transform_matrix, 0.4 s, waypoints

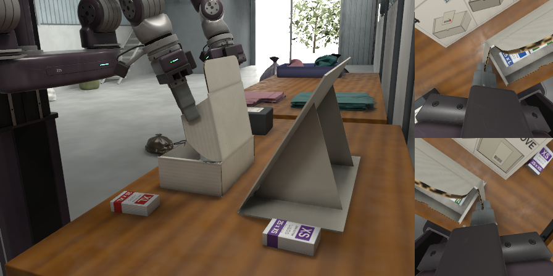R 514 -132 183, 32 13 -94, 67 -73 13, 2. L 515 139 182, 33 -14 -93, -67 -74 -12, 2. Base. Camera 833 -776 330, -39 88 -27, 92 39 -4
right matrix: 0.670 0.668 0.324 0.514 0.667 -0.733 0.134 -0.132 0.327 0.127 -0.937 0.183; gripper: 0.002
left matrix: 0.670 -0.666 0.329 0.515 -0.662 -0.736 -0.142 0.139 0.336 -0.122 -0.934 0.182; gripper: 0.002
base: 0.000 0.000 0.000

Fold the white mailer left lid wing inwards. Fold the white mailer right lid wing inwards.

right matrix: 0.825 0.375 0.422 0.499 0.380 -0.922 0.076 -0.117 0.418 0.097 -0.903 0.177; gripper: 0.000
left matrix: 0.828 -0.373 0.418 0.499 -0.373 -0.924 -0.085 0.124 0.418 -0.085 -0.904 0.175; gripper: 0.000
base: -0.001 0.000 0.000
